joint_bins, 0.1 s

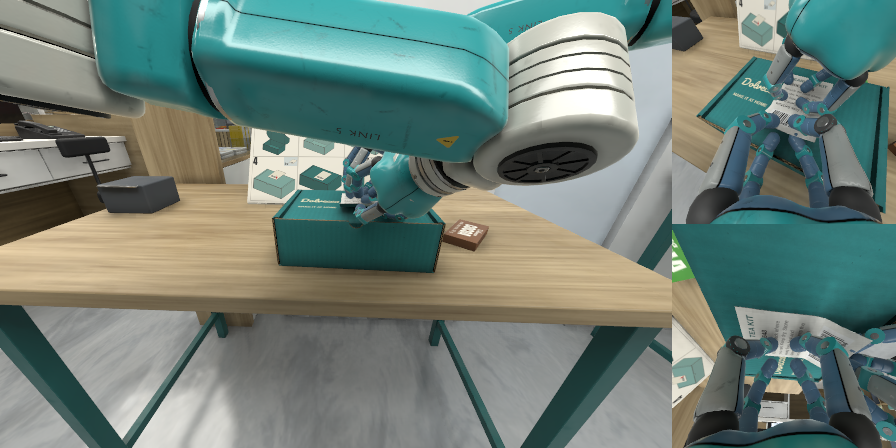R joints 86 41 -77 78 -76 64 96, 552 -74 102, 5 40 -91, -71 66 25, 24, tips 0 -18 122, 18 0 122, 0 19 123, -19 0 123. L joints 90 -4 -82 79 -151 110 64, 483 -78 110, 81 29 -51, 57 -62 54, 18, tips 0 15 123, 16 0 123, 0 -16 124, -17 0 123. Torso joints 368. Base. Head -4 24. Camera 169 -7 213, 91 -7 -41, -7 -100 0

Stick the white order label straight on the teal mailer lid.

128 128 128 128 128 128 128 55 128 128 128 128 128 128 128 128 128 128 128 128 128 128 128 128 128 128 128 36 128 128 128 128 128 128 128 128 128 129 128 127 128 128 128 128 128 128
